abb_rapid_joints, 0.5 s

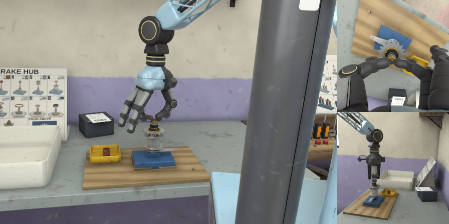R joints -3 41 46 100 -35 54 -66, 611 387 161, 0 0 -100, -62 79 0, 9, tips 0 -19 158, 30 95 177, 0 13 160, -30 97 176. Torso joints 520. Camera -309 280 453, 96 6 -27, 8 -100 4
MoveAbsJ [-2.8,40.9,45.5,100.0,-34.9,54.4,-65.6], vmax, fine, tool0;
g_MoveTo 9.3;
Set_thumb [0.0,-19.4,158.3];
Set_index [30.3,94.8,176.6];
Set_middle [0.0,13.2,160.1];
Set_ring [-30.3,97.0,175.7];
Set_torso [519.9];

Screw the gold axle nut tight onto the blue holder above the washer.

MoveAbsJ [-12.1,36.7,31.5,99.5,-23.7,50.5,-17.9], vmax, fine, tool0;
g_MoveTo 0.0;
Set_thumb [0.0,-13.0,155.1];
Set_index [30.3,95.2,176.2];
Set_middle [0.0,2.6,154.8];
Set_ring [-30.3,96.6,175.9];
